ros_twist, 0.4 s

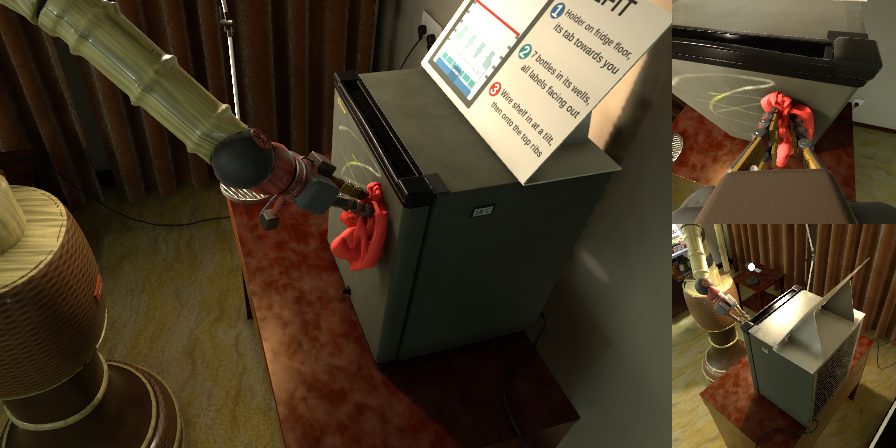R 747 -176 1172, 70 31 -65, 40 -92 0, 14. Base. Camera 561 -840 1780, 15 71 -69, 98 -17 5

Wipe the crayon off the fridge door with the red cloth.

twist: {linear: {x: -0.021, y: 0.174, z: 0.009}, angular: {x: 0.00, y: 0.00, z: 0.00}}
gripper: {position: 0.008}
cmd_vel: {linear: {x: 0.000, y: 0.000}, angular: {z: 0.000}}
